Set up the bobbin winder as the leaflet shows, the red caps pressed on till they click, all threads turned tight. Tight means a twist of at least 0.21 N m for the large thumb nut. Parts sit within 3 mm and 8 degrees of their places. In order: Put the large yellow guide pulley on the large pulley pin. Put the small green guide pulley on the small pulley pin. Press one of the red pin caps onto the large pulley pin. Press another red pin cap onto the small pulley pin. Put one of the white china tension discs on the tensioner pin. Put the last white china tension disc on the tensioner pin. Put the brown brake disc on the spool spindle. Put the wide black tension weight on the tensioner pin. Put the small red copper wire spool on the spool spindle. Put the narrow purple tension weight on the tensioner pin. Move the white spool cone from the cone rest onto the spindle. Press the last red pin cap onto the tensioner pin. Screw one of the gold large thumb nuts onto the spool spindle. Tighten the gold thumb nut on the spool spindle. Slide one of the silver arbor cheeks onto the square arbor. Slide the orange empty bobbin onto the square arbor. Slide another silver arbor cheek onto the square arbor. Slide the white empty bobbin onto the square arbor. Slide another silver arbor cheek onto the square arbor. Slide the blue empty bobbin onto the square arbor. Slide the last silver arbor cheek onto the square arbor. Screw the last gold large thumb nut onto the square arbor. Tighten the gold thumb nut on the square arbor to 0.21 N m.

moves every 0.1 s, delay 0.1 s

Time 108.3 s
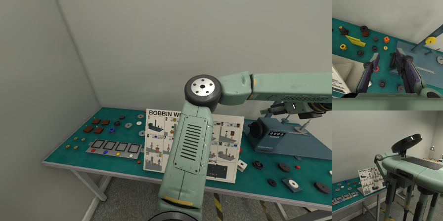C535 R610572344499572569599489513042e522541319

B541527499
B548532499
B548532500
B544529500
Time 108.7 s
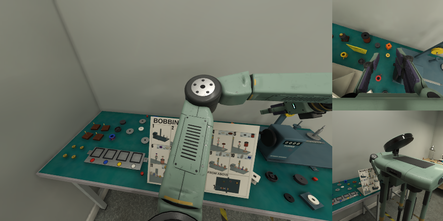C535 R610572344499572569599489513042e523541319

B535523500
B523515499
hold
R501499498500500500500
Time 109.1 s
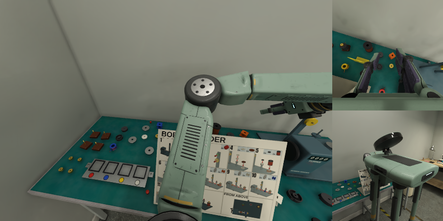C535 R610572344499572569598489513042e523541319

hold
hold
hold
hold
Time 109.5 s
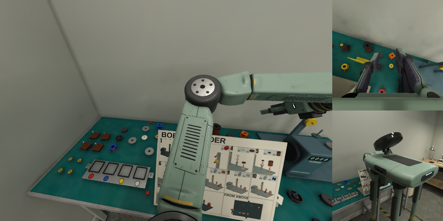C535 R610572344499573569598489513042e523541319

hold
R491501500499500499500
R480504501497499498500
R466506502495499497500
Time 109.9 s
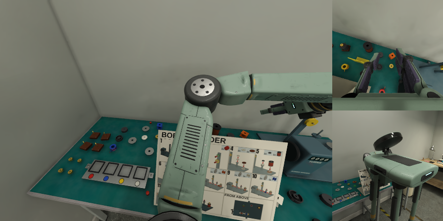C535 R607572344500573568598488513042e519541320

R456508502494499497500
R449509502493499496500
R446510502492498496500
R445512502492498497500
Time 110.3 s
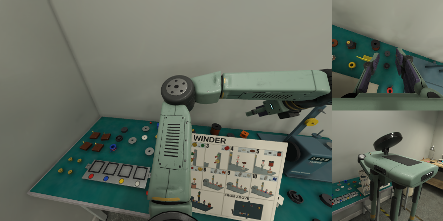C535 R589575345503578562597484516042e497544324

R445514502491498497500e445522504
R446516502491498498500
R447517502490497498500e445514492
R448519501490497499500e445507485
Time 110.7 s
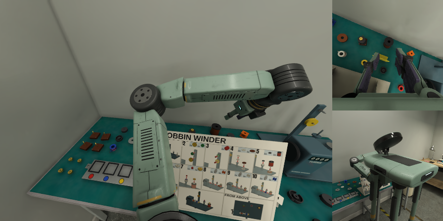C535 R567581346505585552596482520042e474552324

R448520500490497499500
R449522500490498500500e450513481
R449524500489498500500e452509476
R450525500488497501500
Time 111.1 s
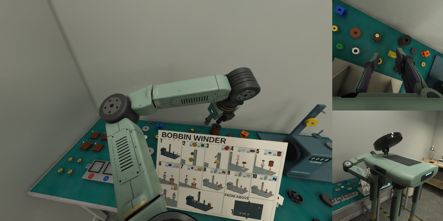C535 R548588346505591542595483525042e458556318

R450526499488497501500
R451527500488497501500e464509473
R452526499489497501500e466505470
R451525499489497501500
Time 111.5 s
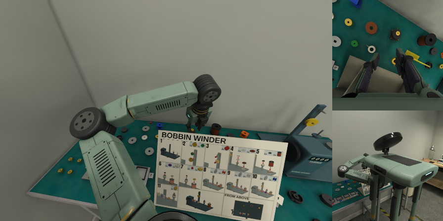C535 R528599346503596526594488531042e441561308

R452526499489498501500
R451527500489497501500
R453527499489497502500e480511477
R460531499490498502500e484501478
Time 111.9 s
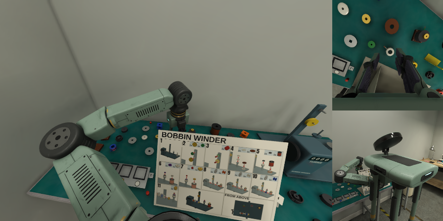C535 R507610345502599511593494536042e428568297

R469533500493498501500
R481529500496499501500
R493521500
R499512500
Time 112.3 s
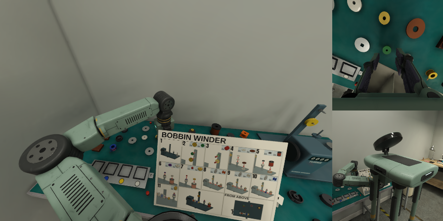C535 R494624345500600500592500539042e423572290

hold
hold
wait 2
R501506499
R501514499500500499500
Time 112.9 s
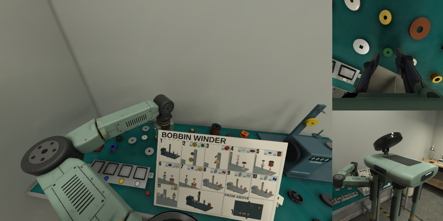C535 R494626345500600500592500539042e423573290

R501520499
R501520499
R501516499
R500511500
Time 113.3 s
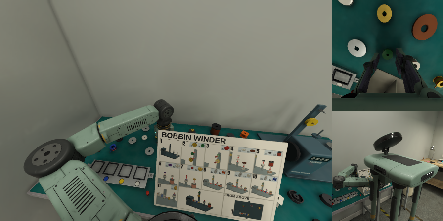C535 R494632345500600500592500539042e422576290

R500506500
hold
hold
R500500500500500500478
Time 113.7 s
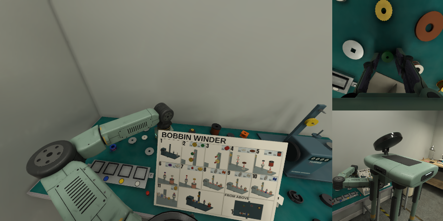C535 R494636345500600500592499539042e422577290

hold
hold
hold
hold
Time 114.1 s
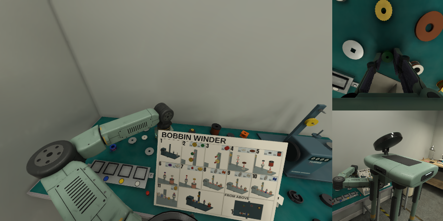C535 R494636345500600500592500539028e422577290

hold
hold
hold
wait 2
R500490500
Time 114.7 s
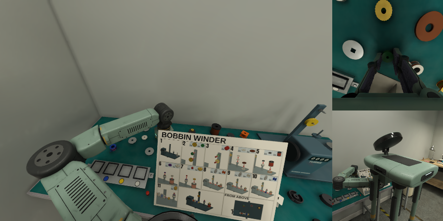C535 R494636345500600500592499539028e422577290

R500480500
R502466500
R507458501501500501500
R521458503503500503500
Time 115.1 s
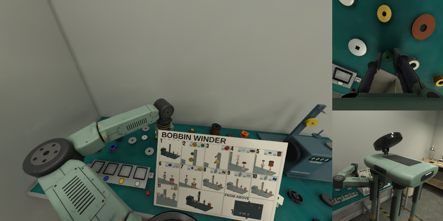C535 R495626345501600501592499539028e423571291

R535465504505499505500
R546477505507499506500
R551484506509500507500e539476536
R553488506509500507500
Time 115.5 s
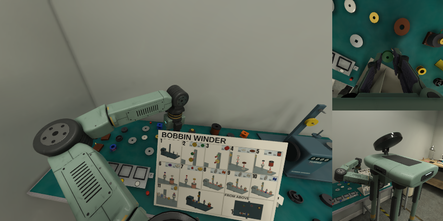C535 R510613347493599509592503540028e436559303

R553488506509500507500
R553488506509500506500
R553488506509500506500
R553488506509500507500
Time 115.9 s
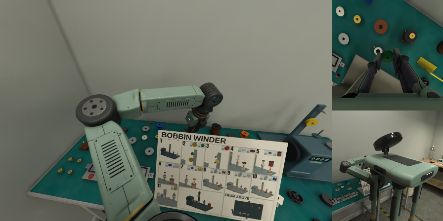C535 R532608349483596521591508541028e458549316

R553488506509500507500
R553488505509500506500
R553488504510501505500e560490511
R555488501512502504500e559492507
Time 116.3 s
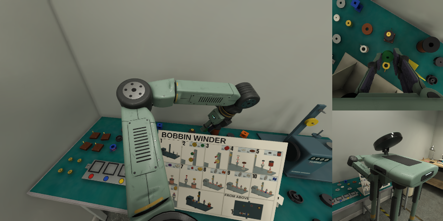C535 R554603351473591533590512542028e484542322

R555489498513502503500
R553489495514502501500
R552489492515503499500e548507501
R554490489516504497500e547511500
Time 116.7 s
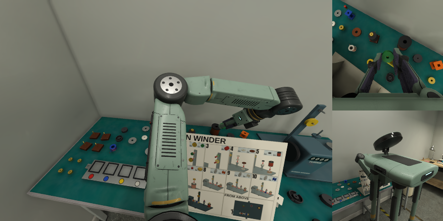C535 R577598350471582550591507542028e507541322

R553492488516504497500
R554491487517504496500
R553491487516505496500
R554490487516505495500
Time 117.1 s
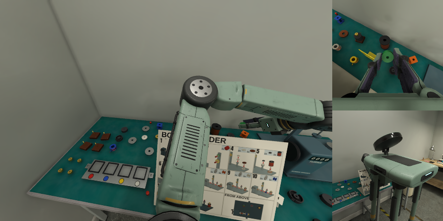C535 R599594345477569568593494537028e527542318

R554490488517505494500
R554490488517506494500
R553490489516506494500
R555489489517506493500
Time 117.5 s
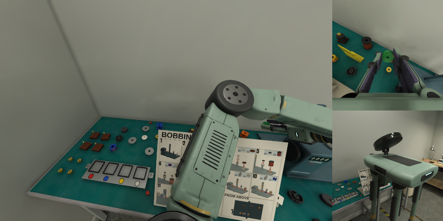C535 R621589340487553584594479528028e545543310

R554489490517506492500
R553489490516507492500
R554488491516507492500
R554488491517508492500
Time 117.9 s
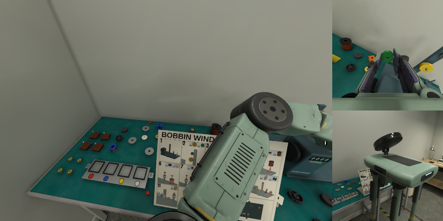C535 R641585336497535593593466516028e557547302

R554488491517508492500
R552489491516507492500
R547490492515506493500
R536493494512505495500
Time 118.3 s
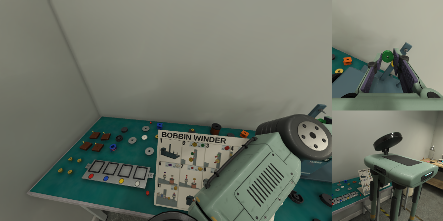C535 R665579331509510599588453497028e574557286

R523496497508504497500
R511498500
R504500501
hold
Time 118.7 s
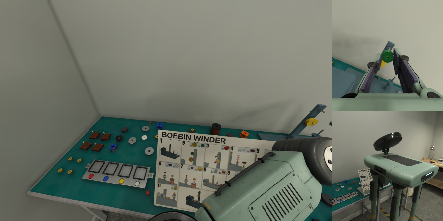C535 R674577329514500599586450488028e577561282

R499501501500500500500
hold
R500500502
R502501508
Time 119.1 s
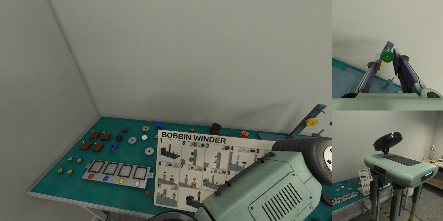C535 R674577330514500599586450488028e577561282

R504502515
R505502521
R505500524
R504500520500501500500
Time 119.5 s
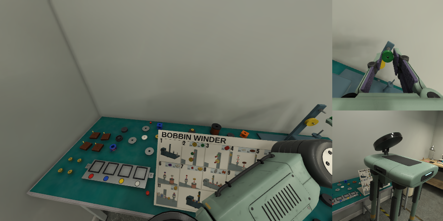C535 R675578335514500599586450488028e578563282

R503500513
R501500509
R501500508
R501500509
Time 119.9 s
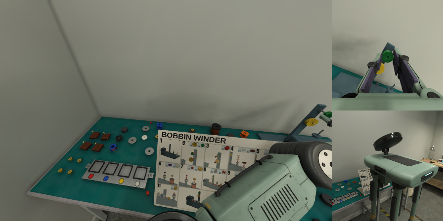C535 R676578342514500599586450488028e578565283

R502500510
R501501513
R501501513
R501500509
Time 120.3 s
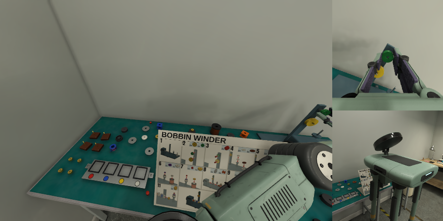C535 R677578346515500599586450487028e579567283

hold
hold
R500500501500500500513
hold
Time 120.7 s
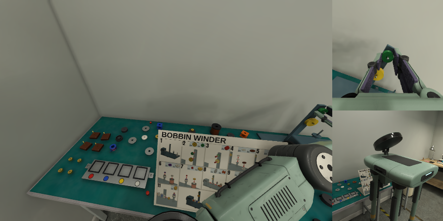C535 R677578348515500599586450487028e579568283

hold
hold
hold
hold
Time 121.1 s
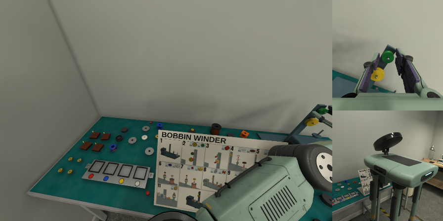C535 R677578348514500599586450487041e579568283

R500500498
R498500491
R496500482499500500485
R487500474498500502500
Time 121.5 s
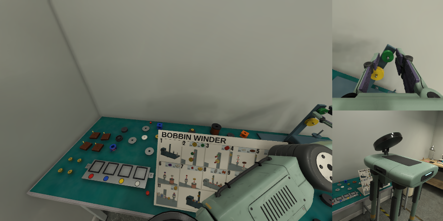C535 R677578345515500599586450487041e578566284

R477499473496500506500e483469515
R462497486493500510500
R451496502491500514500
R444498512489500516500e453465538
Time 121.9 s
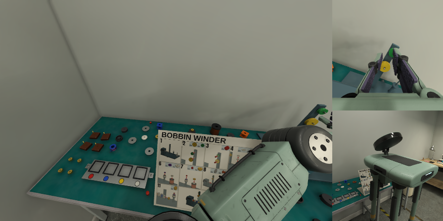C535 R668578337515506599589456489026e571556290

R444498514489501516500e452476538
R443497514489500516500e450487539
R445497514489500516500e452498537
R445497514489500516500e453498531
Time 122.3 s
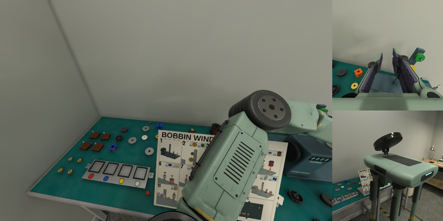C535 R643576343513526596597478493026e547545309

R444497514488500517500e453500528
R444496513489501516500e454497522
R445498513489501516500
R443499513489501516500
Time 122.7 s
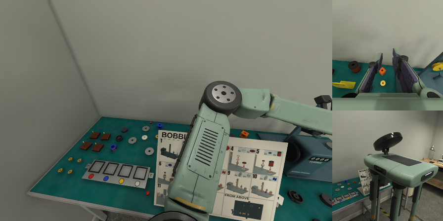C535 R620575348507543590600499492026e526543319

R443501512489502516500
R444503511489503515500e453507513
R443505511489503514500e452512513
R443508511488504514500e450510509
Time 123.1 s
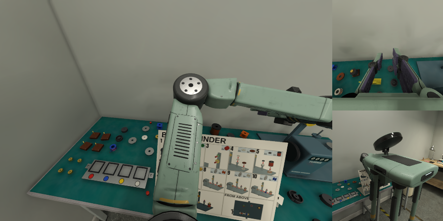C535 R597576352500556583597519487026e507543324

R443508509488505513500
R443510508488506513500
R445512507489506512500
R444514507489507511500
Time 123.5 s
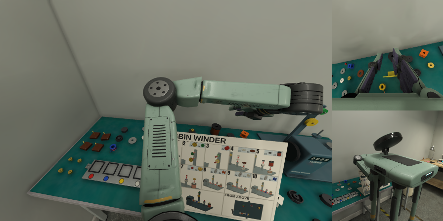C535 R574579356495568573591533475026e485545324

R445515506489507510500
R445516506489507510500e450507487
R447516506489508509500
R447516506490509509500
